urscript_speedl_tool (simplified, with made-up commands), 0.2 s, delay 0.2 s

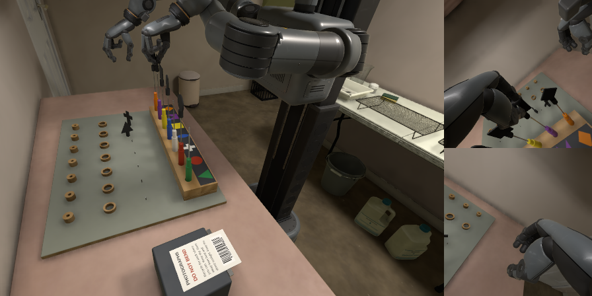R -363 290 905, 0 100 0, -94 0 -33, 35, tips 16 21 123, 26 73 125, 6 72 125, -13 40 66. L -189 230 736, -10 99 -3, 93 11 35, 0, tips 17 -37 122, 24 -50 125, 6 -50 124, -13 -42 57. Base. Camera 1315, 6 60 79, 100 -10 0

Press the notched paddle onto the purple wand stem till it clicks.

right: speedl(in_tool([0.000, 0.000, 0.000, 0.00, 0.00, 0.00]), a=5)
right: rq_move(164)
right: set_thumb([0.000, 0.000, 0.000])
right: set_index([0.000, 0.000, 0.000])
right: set_middle([0.000, 0.000, 0.000])
right: set_ring([0.000, 0.000, 0.000])
left: speedl(in_tool([0.001, 0.008, 0.026, 0.08, -0.01, 0.00]), a=5)
left: rq_move(255)
left: set_thumb([0.000, 0.000, 0.000])
left: set_index([0.000, 0.000, 0.000])
left: set_middle([0.000, 0.000, 0.000])
left: set_ring([0.000, 0.000, 0.000])
set_base([0.000, 0.000, 0.00])
